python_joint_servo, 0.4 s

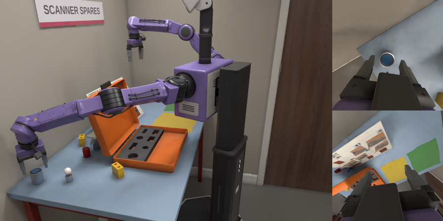R joints 142 -8 21 48 31 -115 59, 581 -83 1203, 0 0 -100, 0 -100 0, 94. L joints 106 73 43 42 -28 -79 -39, 464 717 877, 22 -9 -97, -34 -94 1, 71. Torso joints 739. Base. Camera -491 1103 1453, 54 -76 -36, -82 -57 -2
right.servo_j([2.471, -0.135, 0.364, 0.833, 0.541, -2.004, 1.024])
right.gripper.move(0.094)
left.servo_j([1.856, 1.278, 0.753, 0.734, -0.485, -1.374, -0.684])
left.gripper.move(0.071)
torso.move(0.739)
base.move(0.000, 0.000, 0.000)

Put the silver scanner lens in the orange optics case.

left.servo_j([1.714, 1.230, 0.761, 0.671, -0.387, -1.298, -0.769])
